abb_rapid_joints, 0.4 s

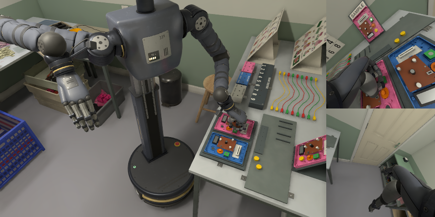R joints 53 124 -32 139 104 -58 31, 330 -370 1266, 0 0 -100, 100 0 0, 96, tips 15 -12 123, 21 106 124, 4 106 125, -13 107 122, -28 104 102. L joints -4 39 -35 116 -8 -82 82, 396 264 840, 0 -1 -100, -82 -58 0, 0, tips 17 -40 106, 19 -50 107, 7 -45 64, -10 -43 58, -22 -41 52. Torso joints 825. Base. Camera 900 -399 1740, -65 33 -68, 51 86 -7
T_ROB_R: MoveAbsJ [52.9,124.1,-31.7,139.2,104.5,-58.0,30.8], vmax, fine, tool0;
T_ROB_R: g_MoveTo 96.0;
T_ROB_R: Set_thumb [14.9,-12.1,123.1];
T_ROB_R: Set_index [21.1,105.7,124.2];
T_ROB_R: Set_middle [4.0,106.3,125.3];
T_ROB_R: Set_ring [-12.5,106.7,121.6];
T_ROB_R: Set_little [-28.2,104.4,102.2];
T_ROB_L: MoveAbsJ [-3.6,38.7,-35.4,116.4,-8.2,-81.7,81.6], vmax, fine, tool0;
T_ROB_L: g_MoveTo 0.0;
T_ROB_L: Set_thumb [17.5,-39.8,106.1];
T_ROB_L: Set_index [19.3,-50.4,107.5];
T_ROB_L: Set_middle [6.8,-45.0,64.2];
T_ROB_L: Set_ring [-9.9,-42.6,57.6];
T_ROB_L: Set_little [-21.6,-40.8,52.3];
Set_torso [825.1];
Set_base [0.0,0.0,0.0];

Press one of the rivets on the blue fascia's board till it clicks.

T_ROB_R: MoveAbsJ [53.1,124.3,-31.8,139.4,104.6,-58.0,30.8], vmax, fine, tool0;
T_ROB_L: MoveAbsJ [3.6,31.5,-40.6,110.6,-10.2,-83.4,79.2], vmax, fine, tool0;
T_ROB_L: g_MoveTo 0.3;
T_ROB_L: Set_thumb [17.5,-41.8,105.1];
T_ROB_L: Set_index [19.3,-48.4,106.5];
T_ROB_L: Set_middle [6.8,-44.0,65.1];
T_ROB_L: Set_ring [-10.0,-42.7,57.4];
T_ROB_L: Set_little [-21.4,-41.3,52.9];
